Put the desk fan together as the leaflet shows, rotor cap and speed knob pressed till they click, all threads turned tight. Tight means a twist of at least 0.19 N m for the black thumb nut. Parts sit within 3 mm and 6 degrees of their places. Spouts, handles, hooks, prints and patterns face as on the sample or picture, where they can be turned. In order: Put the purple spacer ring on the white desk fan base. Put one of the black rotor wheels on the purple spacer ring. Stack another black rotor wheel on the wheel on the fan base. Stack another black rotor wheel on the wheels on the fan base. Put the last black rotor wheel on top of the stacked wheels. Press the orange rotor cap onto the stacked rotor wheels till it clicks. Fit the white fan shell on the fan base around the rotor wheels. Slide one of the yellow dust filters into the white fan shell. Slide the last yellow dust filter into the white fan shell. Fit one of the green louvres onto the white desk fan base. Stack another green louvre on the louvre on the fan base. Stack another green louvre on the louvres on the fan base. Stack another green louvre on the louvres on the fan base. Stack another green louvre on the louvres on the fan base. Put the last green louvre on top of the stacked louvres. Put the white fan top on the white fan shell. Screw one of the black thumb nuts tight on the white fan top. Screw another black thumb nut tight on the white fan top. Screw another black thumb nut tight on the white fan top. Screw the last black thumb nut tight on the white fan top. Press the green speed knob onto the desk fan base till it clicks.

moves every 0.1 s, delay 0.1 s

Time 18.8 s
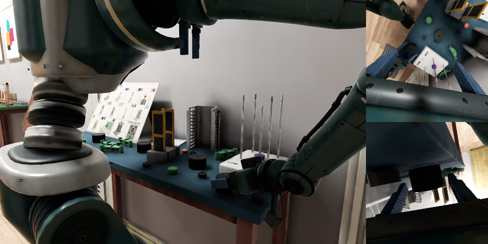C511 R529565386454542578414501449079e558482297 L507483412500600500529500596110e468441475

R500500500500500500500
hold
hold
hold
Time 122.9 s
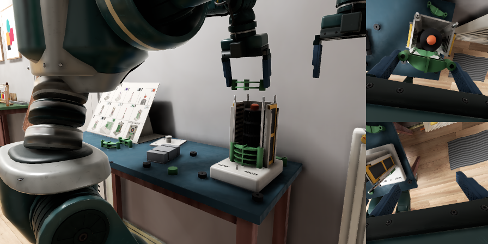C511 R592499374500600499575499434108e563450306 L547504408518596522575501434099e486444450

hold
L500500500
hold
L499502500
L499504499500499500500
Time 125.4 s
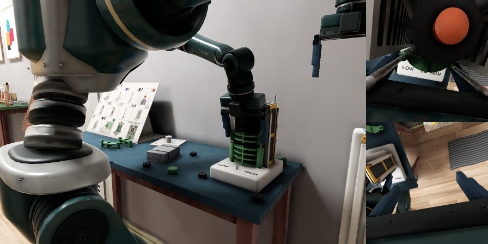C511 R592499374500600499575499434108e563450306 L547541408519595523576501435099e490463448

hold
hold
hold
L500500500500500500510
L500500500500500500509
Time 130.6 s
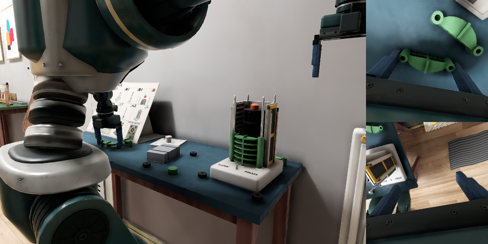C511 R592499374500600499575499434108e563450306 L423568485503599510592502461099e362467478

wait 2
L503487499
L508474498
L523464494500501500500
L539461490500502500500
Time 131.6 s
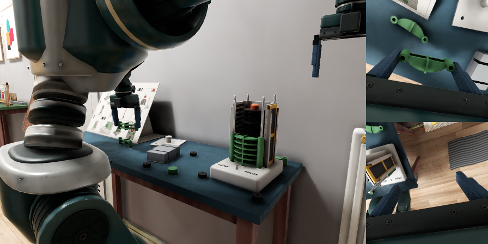C511 R592499374500600499575499434108e563450306 L447545479503599510590501457099e373467487

L556472484500503500500
L556473483500504500500
L554473480500504500500
L553472478500504499500
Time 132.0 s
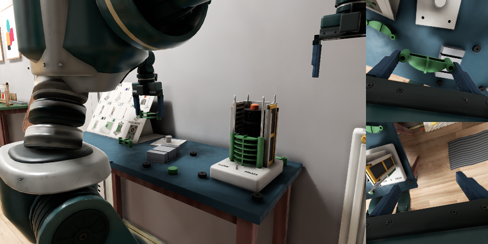C511 R592499374500600499575499434108e563450306 L471532472504599510588502452099e400464498

L553472475500504499500
L551473473499504500500
L549472470499504500500
L547472467500505499500e556483484
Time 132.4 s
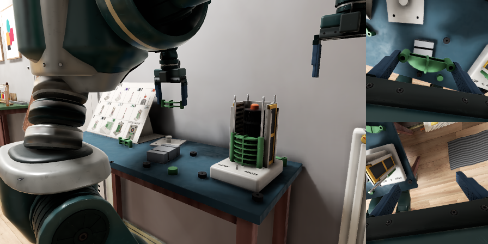C511 R592499374500600499575499434108e563450306 L494520461504599509585501448099e427459499

L546472464500505499500
L545472462500504500500
L542472461500504500500
L540473459500504499500
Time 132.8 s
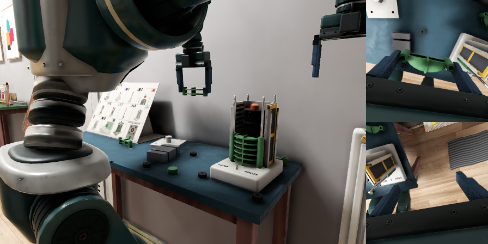C511 R592499374500600499575499434108e563450306 L514508445505599509582501442099e452452491

L539474456500504499500
L539476455500503499500
L540479453500503499500
L539486453500503500500
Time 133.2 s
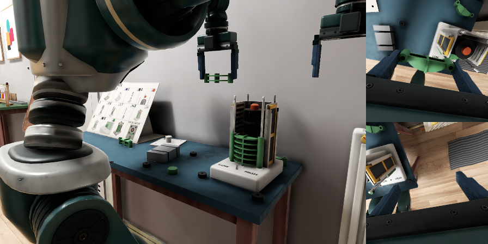C511 R592499374500600499575499434108e563450306 L531497427506599509578501438099e471447475

L538502455500503500500
L533518461500502499500
L521526475500502499500
L510523490
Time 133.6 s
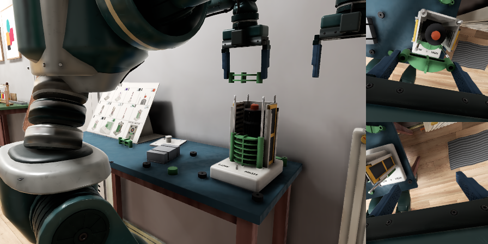C511 R592499374500600499575499434108e563450306 L546499408506599508576501435099e485447454

L503514499
hold
hold
hold
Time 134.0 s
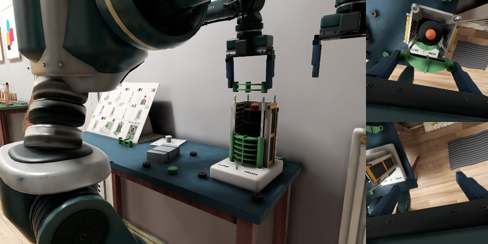C511 R592499374500600499575499434108e563450306 L547504407506599508576501435099e487450451

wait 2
L500502500
L499505500
L499506500
L500505500
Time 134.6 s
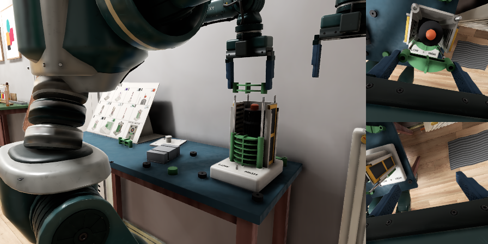C511 R592499374500600499575499434108e563450306 L547505407506599508576501435099e487451452

L500505500
L500505500
L500505500
hold
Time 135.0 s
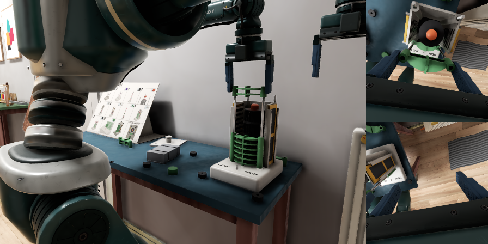C511 R592499374500600499575499434108e563450306 L547508407506599508576501435099e487452452

L500501500
hold
hold
L500502500
L500510500
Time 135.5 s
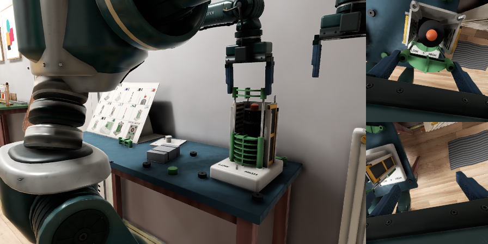C511 R592499374500600499575499434108e563450306 L547508408506599508576501435099e487452452

L500519500
L500528500
L500534500
L500536500
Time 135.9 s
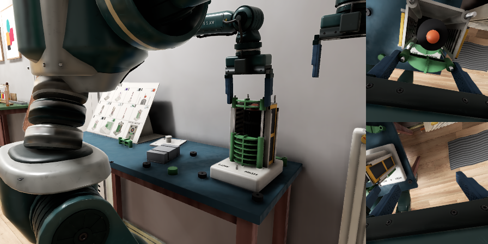C511 R592499374500600499575499434108e563450306 L547518408506599509576501435099e487456452

L500533500
L500524500
L500514500
L500506500
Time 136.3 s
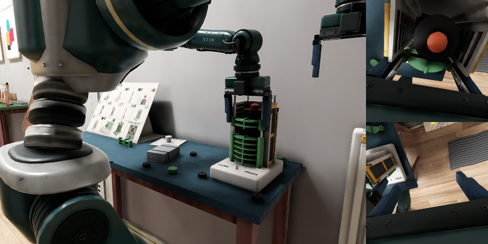C511 R592499374500600499575499434108e563450306 L547530408506599509576501435099e488463452

hold
hold
L500500500500500500509
hold
hold
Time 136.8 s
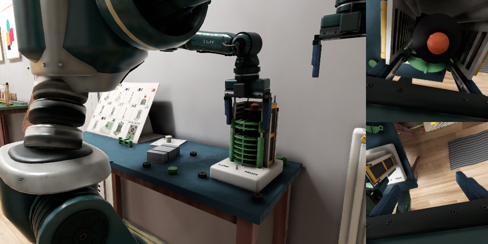C511 R592499374500600499575499434108e563450306 L547531408506599509576501435101e488464452

hold
hold
hold
L492494492
L482488487500503500500
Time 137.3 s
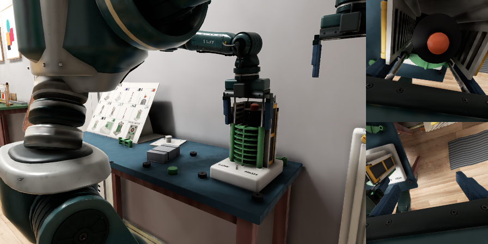C511 R592499374500600499575499434108e563450306 L547531408506599509576501435108e488464452

L466489498500511500500
L454495516500520500500
L451501530500527500500
L454505535501532499500
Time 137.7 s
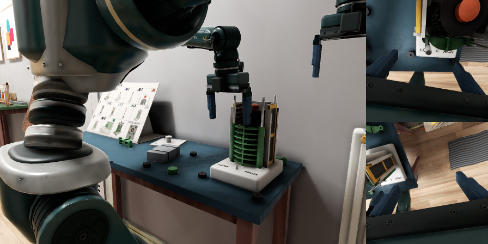C511 R592499374500600499575499434108e563450306 L532527409509599508561501420108e484460461

L457507536501534499500
L459508536500535500500
L461508537500537500500
L463508536500538499500
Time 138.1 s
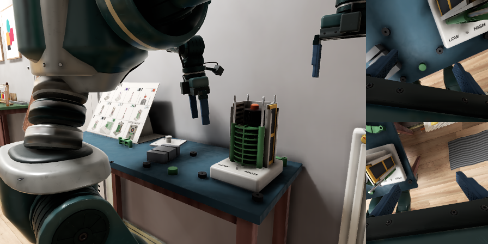C511 R592499374500600499575499434108e563450306 L513530424513599503514501401108e467459481

L464508535500538499500
L464508534500538499500
L465508533500538499500e445498522
L465508533500539500500
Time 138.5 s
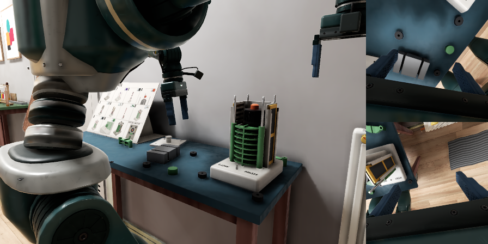C511 R592499374500600499575499434108e563450306 L498534439514599495459501409108e445460495

L465508533500540500500
L466508533499540500500
L466509534499539500500
L465509535499540499500
